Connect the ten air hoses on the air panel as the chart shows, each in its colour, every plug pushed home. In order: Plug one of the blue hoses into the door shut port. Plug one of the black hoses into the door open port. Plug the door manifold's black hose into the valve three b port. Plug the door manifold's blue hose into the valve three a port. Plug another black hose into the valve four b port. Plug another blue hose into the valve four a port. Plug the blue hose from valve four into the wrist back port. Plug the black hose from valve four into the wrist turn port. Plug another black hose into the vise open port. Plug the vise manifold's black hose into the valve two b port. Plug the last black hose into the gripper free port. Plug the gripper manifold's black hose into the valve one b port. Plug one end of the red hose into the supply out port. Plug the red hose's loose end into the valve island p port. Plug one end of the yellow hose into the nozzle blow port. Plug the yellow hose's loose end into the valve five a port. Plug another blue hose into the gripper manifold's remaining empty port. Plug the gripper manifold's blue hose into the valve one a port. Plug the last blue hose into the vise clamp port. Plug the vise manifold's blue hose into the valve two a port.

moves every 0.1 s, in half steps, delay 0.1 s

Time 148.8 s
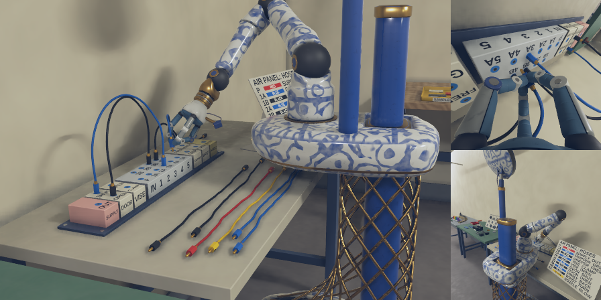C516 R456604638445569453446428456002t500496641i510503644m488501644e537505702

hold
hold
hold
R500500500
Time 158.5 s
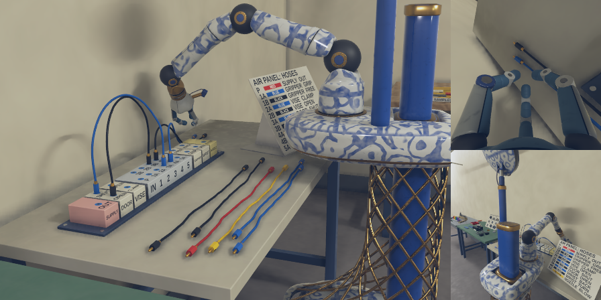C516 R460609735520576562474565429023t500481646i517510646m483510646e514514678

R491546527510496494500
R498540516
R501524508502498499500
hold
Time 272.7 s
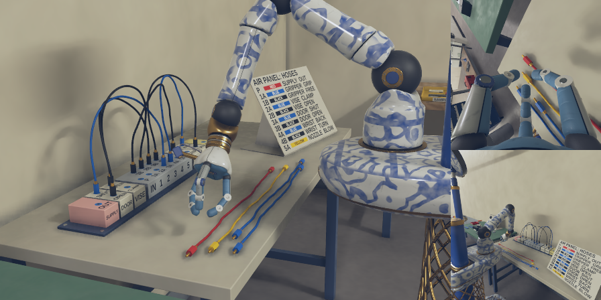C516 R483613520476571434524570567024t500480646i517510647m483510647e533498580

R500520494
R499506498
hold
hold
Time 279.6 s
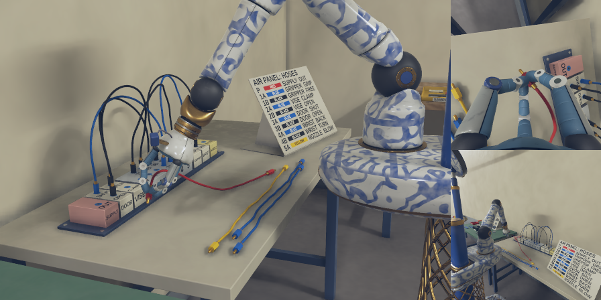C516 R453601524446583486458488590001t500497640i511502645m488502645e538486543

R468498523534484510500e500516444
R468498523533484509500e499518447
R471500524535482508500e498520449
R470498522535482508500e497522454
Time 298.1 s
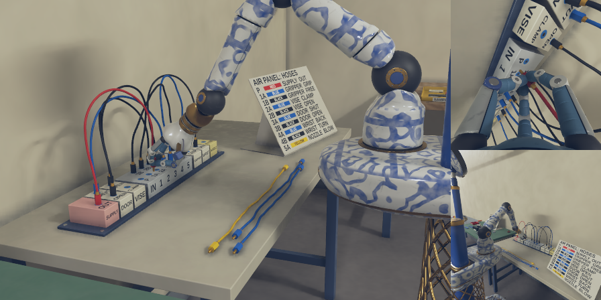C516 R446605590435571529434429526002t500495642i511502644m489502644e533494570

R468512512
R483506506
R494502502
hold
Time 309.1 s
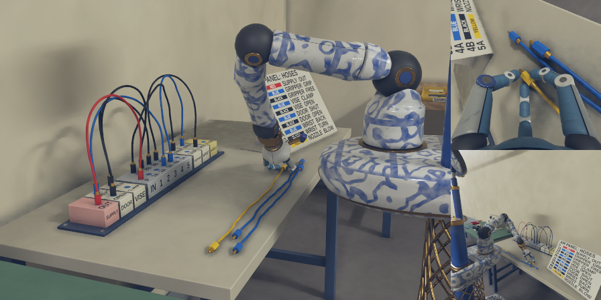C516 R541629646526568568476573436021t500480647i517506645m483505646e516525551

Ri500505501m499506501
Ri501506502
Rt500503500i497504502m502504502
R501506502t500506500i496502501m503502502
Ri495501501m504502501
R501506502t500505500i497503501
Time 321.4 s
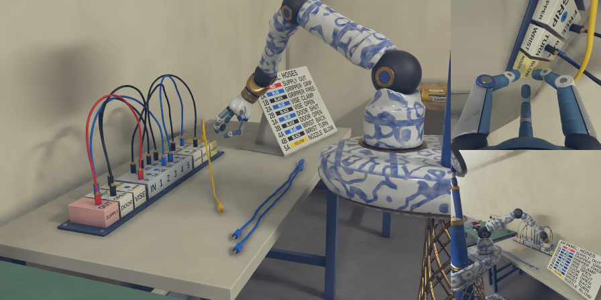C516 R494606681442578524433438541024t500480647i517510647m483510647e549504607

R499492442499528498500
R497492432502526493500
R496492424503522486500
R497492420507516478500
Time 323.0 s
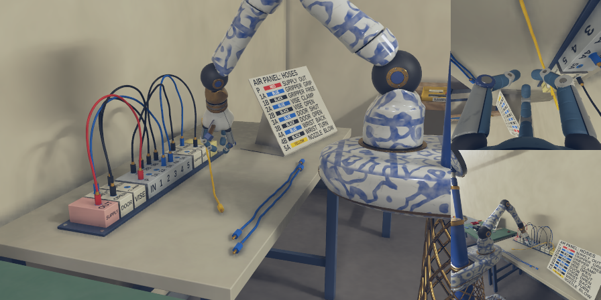C516 R492603618505589545433470568023t500480647i517510647m483510647e539487569

R494500462476524494500
R492502462473524496500e502514538
R493504466471522496500e501516542
R495506470471522496500e501518540
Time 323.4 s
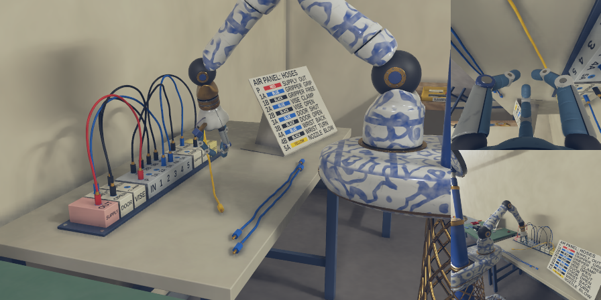C516 R491603608515595526446486583023t500480647i517510647m483510647e539489574

R496506472471520496500
R496508472469518497500
R496510474469518497500
R497510475469518497500
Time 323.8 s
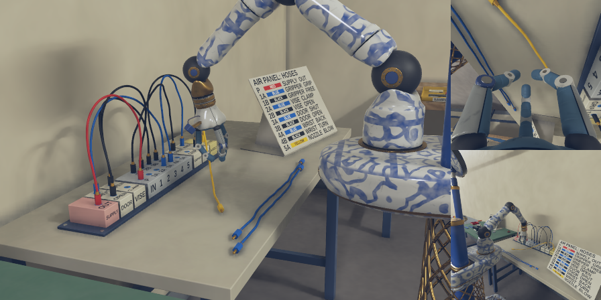C516 R491605600520598502459507591023t500480647i517510647m483510647e539492582

R497508475467518498500
R500508477467516498500
R498510479468516500500
R498510477468516500500
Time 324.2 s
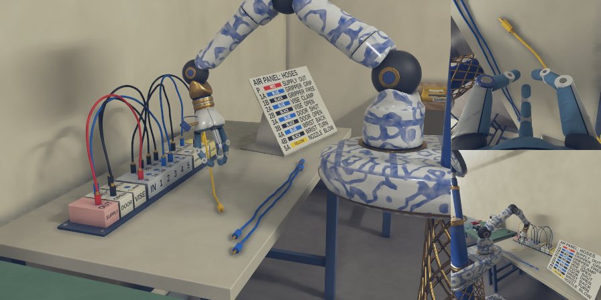C516 R491607593522595477470529591023t500480647i517510647m483510647e539498590

R498508479468516500500
R498508479466514500500
R500510478467514502500
R500512478468514501500
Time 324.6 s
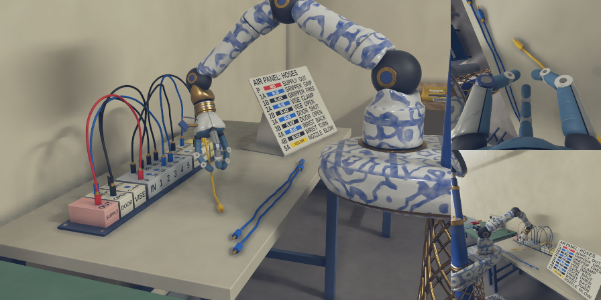C516 R490608587518586452480551584023t500480647i517510647m483510647e540505599

R500514478470512501500
R501524480476510499500
R501532485483508500500
R500522489
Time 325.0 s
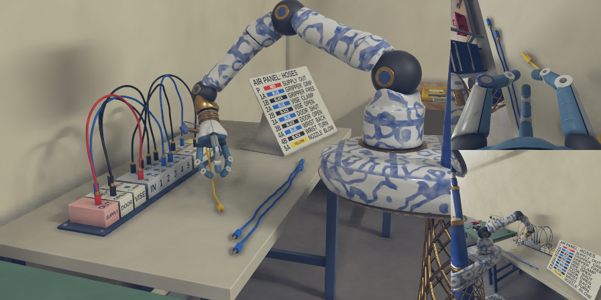C516 R490612582513574434487567573023t500480647i517510647m483510647e542513606

hold
R500500500500500500500
hold
hold
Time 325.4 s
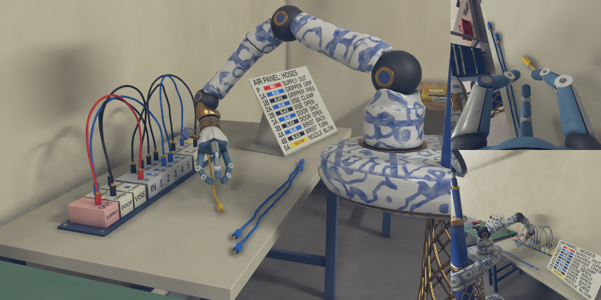C516 R490614581511572431488570571023t500480647i517510647m483510647e541516607

R502516495
R502528493497500499500
R500522496
R501508497500500500500
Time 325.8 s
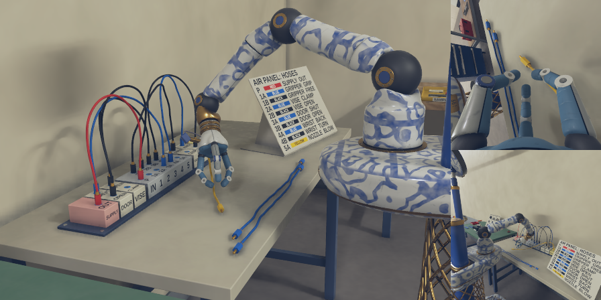C516 R490617580512571431488570570023t500480647i517510647m483510647e541518608

hold
hold
hold
R504508481498502501500
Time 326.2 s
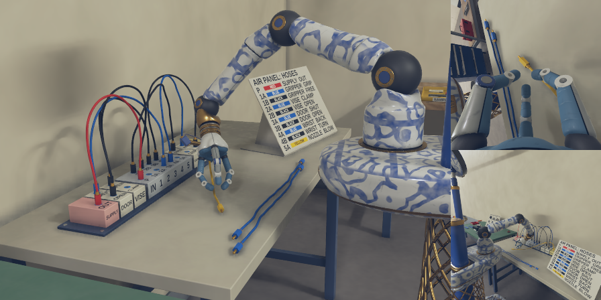C516 R490619580512571431488570570023t500480647i517510647m483510647e540519608

R509516462496504500500
R510518453
R509518456497502499500
R508520465497502499500
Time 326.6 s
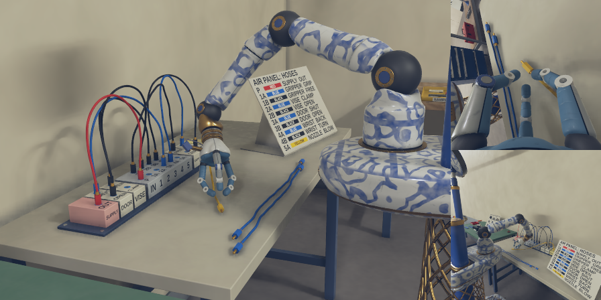C516 R491621573511569429490572569023t500480647i517510647m483510647e540519607

R505522474498502501500
R502524484498502501500e502520510
R502524493e499522509
R501522497
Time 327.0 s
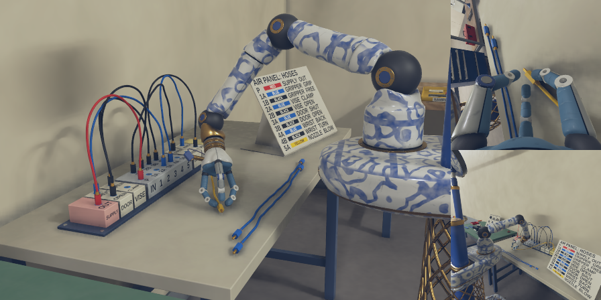C516 R493626567510568428491573568023t500480647i517510647m483510647e539522608

R501520497
Ri501503501
R501510497m499505502
Ri502507502m498507502
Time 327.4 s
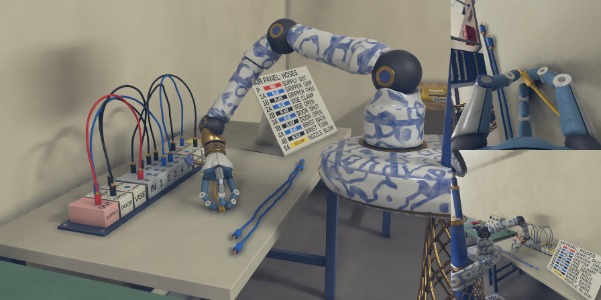C516 R493629567510568427491573568019t500480647i516504645m484504645e538524608

Rm497508502
Rt500503500i498506502m501506502
Rt500505500i496504502m503504502
Rt500505500
Rt500505500i495503501m504503501
Rt500504498i494502498m505502499
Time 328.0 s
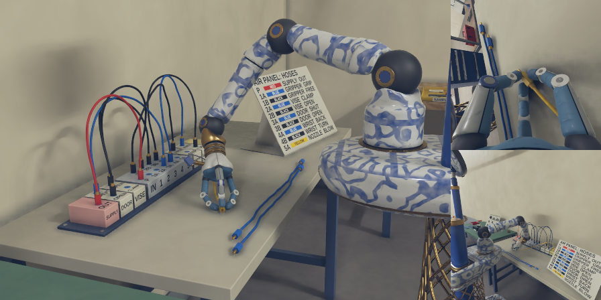C516 R493629567510568428491573568014t500485647i514503646m485503645e538524608

Rt500512493i484496491m516496492
Rt500519488i475491483m525491484
Rt500520488i473490482m526490482
hold
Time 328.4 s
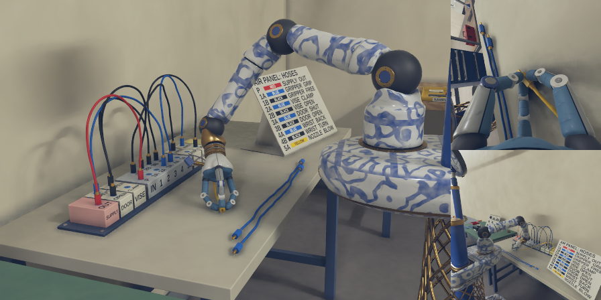C516 R493629567510568427491573567008t500488645i512501644m487502644e538525608

Ri476494485m524494485
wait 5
R500504500
R500500500
R500496500
R501492502
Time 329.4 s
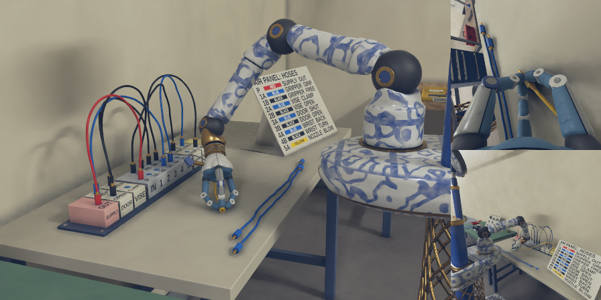C516 R493629567510568427491573567005t500490644i511500643m489500643e538524608

R501478502t500515491i476493484m525493483
R500462504501498504500
R497452510505498509500t500515490i476490483m524491483
R496450517510496513500
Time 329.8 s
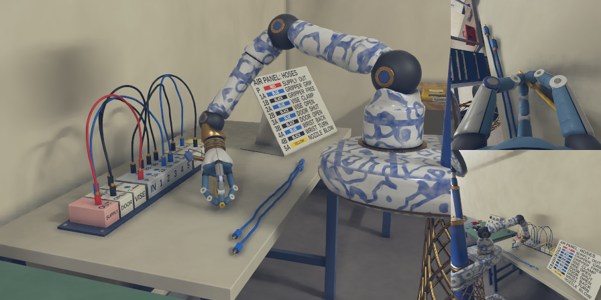C516 R493625567509569428490573568004t500492643i510502644m489502644e540520608

R493450526514492520500
R493454533518490523500
R492456535521490526500
R489456539522490528500
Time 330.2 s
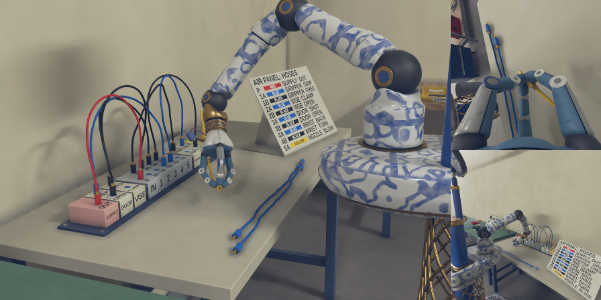C516 R491614572502577436477563574004t500492643i510502644m489502644e545507606

R489458539523488527500t500507496
R489460539523486527500
R489466539523486527500
R491474542525488527500t500507497i476490483m524491484
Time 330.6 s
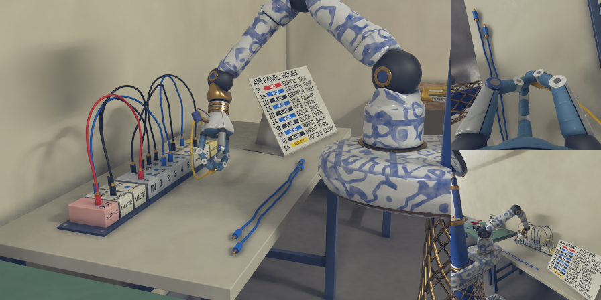C516 R488605581490586450458542580000t500499638i509501644m490501643e553496604

R488482547526488524500
R502504489493502494500t500488507i501505502m499505502
Rt500496503i489498495m510498495
Rt500505498i479492487m521492487
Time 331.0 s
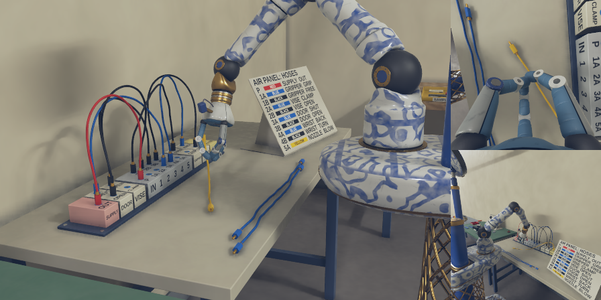C516 R487602586483589457450530582000t500499640i510501644m490501644e556492603

Rt500511493i473488480m527489480
Rt500510494m526489481
Rt500507496i478490484m522491485
Rt500489507i501504502m499504502
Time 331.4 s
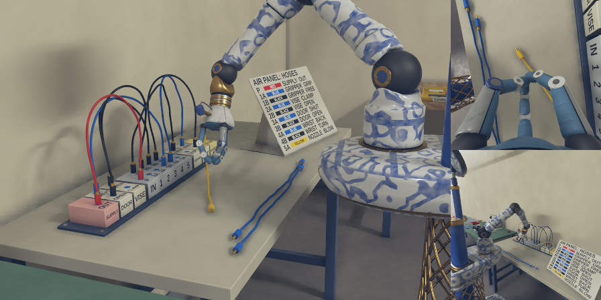C516 R488603585485588455452534581000t500499640i509502644m491502644e555492603

Rt500492505i496501499m504501499
Rt500490506i501504502m500504502
hold
hold
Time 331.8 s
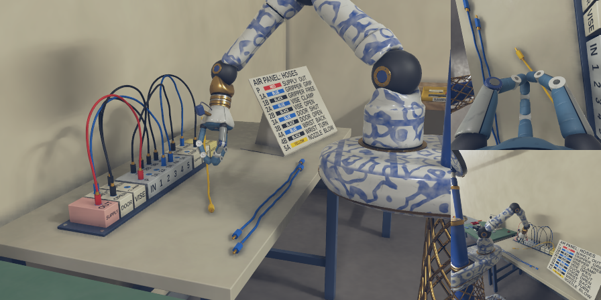C516 R488603584485588455452534581002t500492645i509504646m491504646e555492603

hold
R499508498495506493500t500499500m499500500
R497516497489510487500t500493500i505503500m494503500
R496522495485512484500t500492500i507504500m493504500
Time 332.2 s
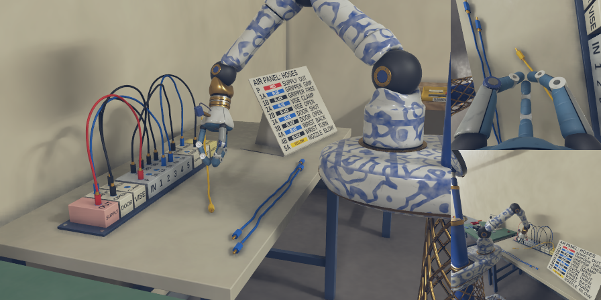C516 R488604584487587453456537582007t500488646i510506647m490506647e554493603

R496524495485512482500m494504500
R496526495484512480500
R495528493483514479500
R495528493483514479500
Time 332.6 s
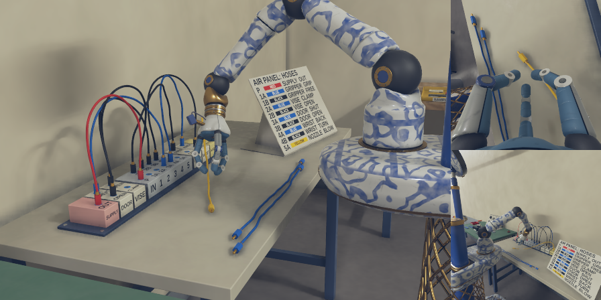C516 R487609583494582444470552580022t500481647i517509647m484510647e549501606

R495528493483512479500
R496526495484512480500
R496526495486512480500
R496522495488510481500
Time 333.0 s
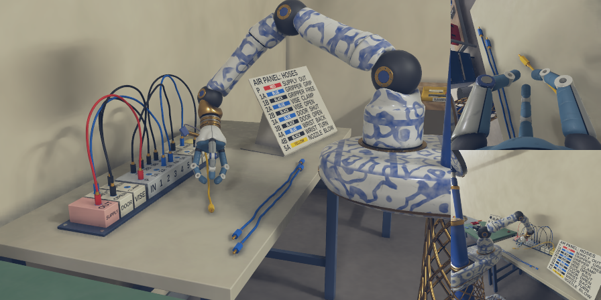C516 R486615581501575434487566574023t500481647i517510647m483510647e544512608

R496518495490508487500
R497510499495504493500
hold
hold
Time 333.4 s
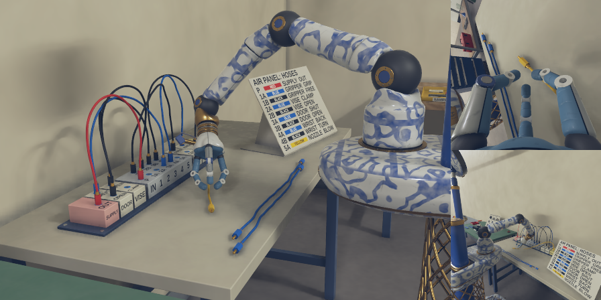C516 R485618581504571430496571571023t500481647i517510647m483510647e540519608

hold
R503506480
R504514460
R503516452
R502516454
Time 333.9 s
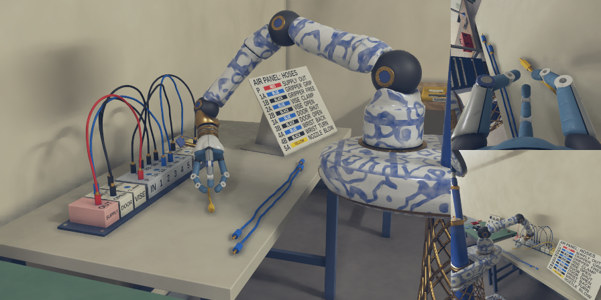C516 R486620576504571430496571571023t500481647i517510647m483510647e540519607

R501518463
R501522474
R502524484
R502524493
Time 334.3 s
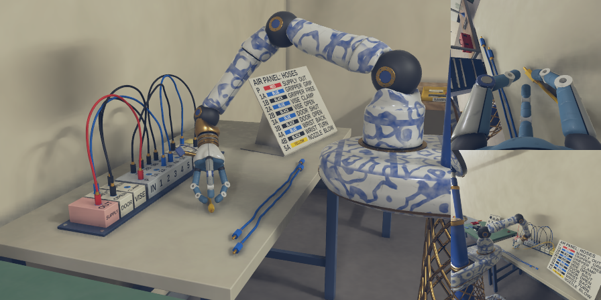C516 R486624568504571430496571571023t500481647i517510647m483510647e537520605

R501522497
R500518500
R500512500
Ri501504501
